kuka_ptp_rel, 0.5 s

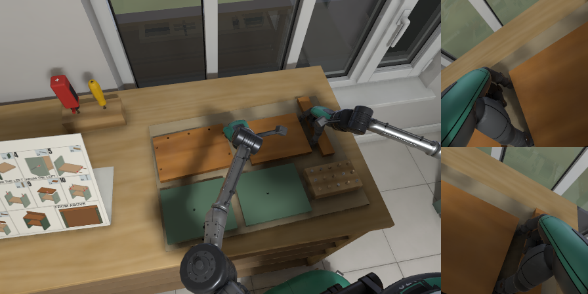R joints 57 41 -60 93 39 -63 64, 604 -142 26, 4 25 -97, 98 -18 -1, 60, tips 15 -4 124, 15 98 125, 6 44 74, -10 40 66, -22 40 59. L joints 72 28 -74 74 50 -57 42, 642 77 28, -2 -9 -100, -99 16 1, 59, tips 15 4 124, 15 -98 125, 7 -44 74, -10 -41 66, -21 -39 60. Torso joints 276. Base. Camera 206 349 880, 46 -20 -87, -39 -92 1

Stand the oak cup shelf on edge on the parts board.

R: PTP_REL {A1 1.67, A2 -1.69, A3 -1.88, A4 -0.98, A5 -0.42, A6 -0.36, A7 1.51}
R: GRIP(58.9)
L: PTP_REL {A1 1.17, A2 -1.48, A3 -1.93, A4 -0.13, A5 -0.54, A6 -0.37, A7 2.50}
L: GRIP(58.8)
L: SET_thumb({thumb_x 1.0, thumb_y -0.4, thumb_z 0.7})
SET_torso({t1 -0.8})
